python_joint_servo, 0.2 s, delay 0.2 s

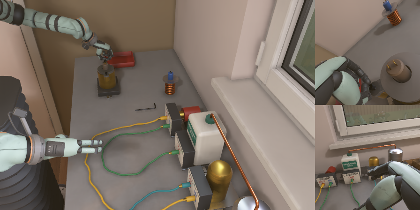R joints -14 39 1 138 50 -59 87, 383 -239 245, 36 70 -62, 89 -45 2, 81, tips 13 -10 103, 18 89 104, 3 90 105. L joints 13 60 -24 103 51 -70 70, 464 398 115, -2 -1 -100, -97 -26 2, 0, tips 9 -39 88, 16 -44 90, 6 -38 52. Torso joints 310. Base. Camera 473 -740 751, 16 76 -63, 98 -20 1
right.servo_j([-0.239, 0.676, 0.018, 2.408, 0.871, -1.028, 1.525])
right.gripper.move(0.081)
right.move_thumb(0.013, -0.010, 0.103)
right.move_index(0.018, 0.089, 0.104)
right.move_middle(0.003, 0.090, 0.105)
left.servo_j([0.234, 1.041, -0.413, 1.794, 0.882, -1.226, 1.216])
left.gripper.move(0.000)
left.move_thumb(0.009, -0.039, 0.088)
left.move_index(0.016, -0.044, 0.090)
left.move_middle(0.006, -0.038, 0.052)
torso.move(0.310)
base.move(0.000, 0.000, 0.000)

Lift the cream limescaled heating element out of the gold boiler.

right.servo_j([-0.243, 0.678, 0.021, 2.410, 0.873, -1.025, 1.523])
left.servo_j([0.301, 0.687, -0.295, 1.759, 0.773, -2.042, 2.086])
left.move_thumb(0.015, -0.045, 0.084)
left.move_index(0.018, -0.033, 0.084)
left.move_middle(0.006, -0.038, 0.054)
